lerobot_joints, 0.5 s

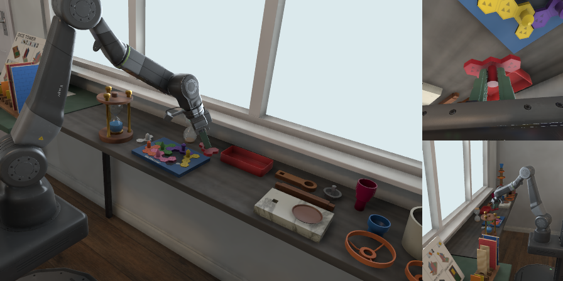R joints 20 31 90 -14 37 31, 550 -278 100, 30 -27 -91, 66 75 0, 15. Torso joints 306. Base. Camera -320 -842 604, 77 48 -43, 57 -82 9
{"j1.pos": 19.7, "j2.pos": 31.1, "j3.pos": 90.1, "j4.pos": -14.3, "j5.pos": 37.2, "j6.pos": 31.3, "grip.pos": 14, "t1.pos": 305.6, "forward.pos": 0.0, "left.pos": 0.0, "turn_left.pos": 0.0}

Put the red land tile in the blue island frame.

{"j1.pos": 20.4, "j2.pos": 28.8, "j3.pos": 90.9, "j4.pos": -0.1, "j5.pos": 36.3, "j6.pos": -0.1, "grip.pos": 0, "t1.pos": 305.6, "forward.pos": 0.0, "left.pos": 0.0, "turn_left.pos": 0.0}
